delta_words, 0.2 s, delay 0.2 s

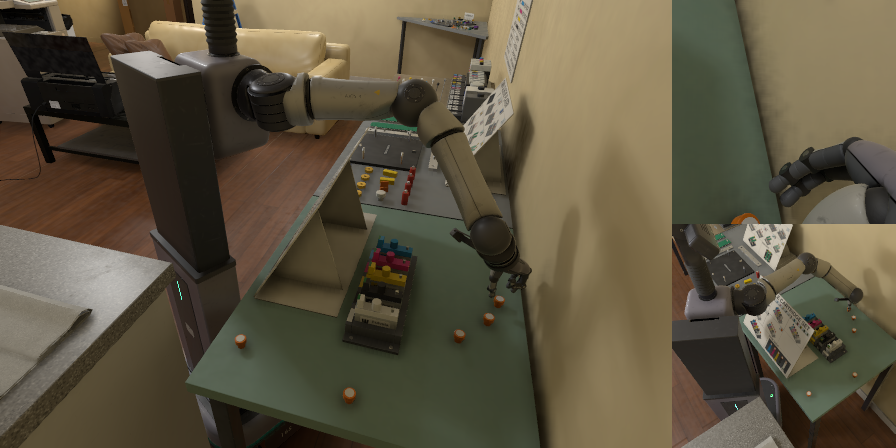R 370 598 649, 0 100 0, 91 0 41, 40, tips 13 13 105, 19 66 105, 5 66 105, -8 34 56. Base. Camera 1465, 1 56 83, 100 -2 0

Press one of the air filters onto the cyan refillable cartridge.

R down 4 tipaway 0 close 9t500505500i500496500m500495500r500500500 B500500500
